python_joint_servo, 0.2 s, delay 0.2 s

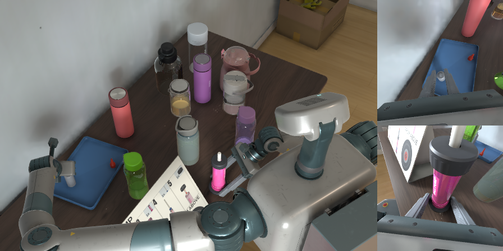R joints 17 31 -45 131 -131 71 -15, 408 12 767, 15 70 -69, 98 -21 0, 70. L joints 86 67 -102 88 -84 39 -13, 707 461 851, 50 -29 -82, -50 -87 0, 26. Torso joints 667. Base. Camera -386 584 2245, 56 -32 -76, -53 -85 -3
right.servo_j([0.290, 0.539, -0.792, 2.293, -2.284, 1.238, -0.258])
right.gripper.move(0.070)
left.servo_j([1.493, 1.173, -1.784, 1.542, -1.459, 0.682, -0.226])
left.gripper.move(0.026)
torso.move(0.667)
base.move(0.000, 0.000, 0.000)

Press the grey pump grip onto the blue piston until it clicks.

right.servo_j([0.290, 0.537, -0.795, 2.292, -2.287, 1.240, -0.258])
right.gripper.move(0.060)
left.servo_j([1.459, 1.149, -1.785, 1.515, -1.461, 0.649, -0.233])
